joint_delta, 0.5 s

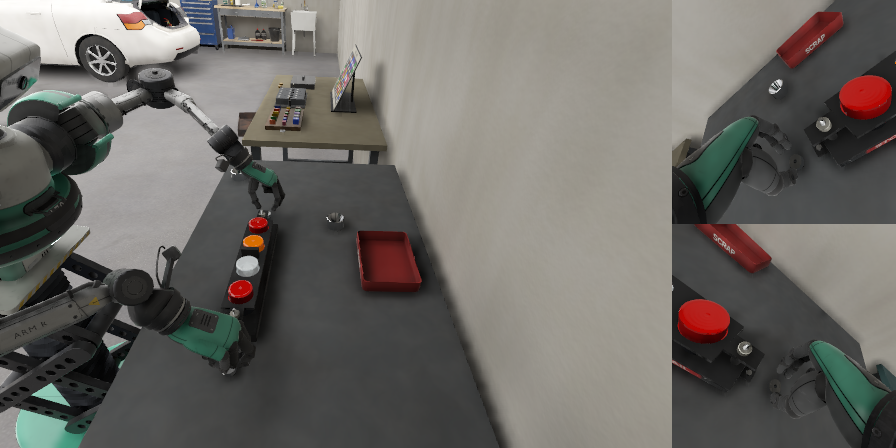R joints 107 71 -102 119 58 -60 57, 530 -251 42, 1 0 -100, 100 1 1, 29, tips 15 25 125, 24 68 125, 6 69 125, -10 40 64, -21 39 58. L joints 125 68 -122 119 61 -56 61, 528 251 42, 0 0 -100, -100 0 0, 29, tips 15 -25 124, 23 -69 125, 6 -69 125, -10 -41 65, -21 -39 59. Torso joints 199. Base. Camera 690 -605 596, 5 81 -58, 100 -2 5

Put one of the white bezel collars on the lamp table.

R514502515503525480485499t500500500i500501500m500500500r500500502l500500500 L514504515501526481482501t500500500i500500500m500500500r500500502l500500500 B500500500
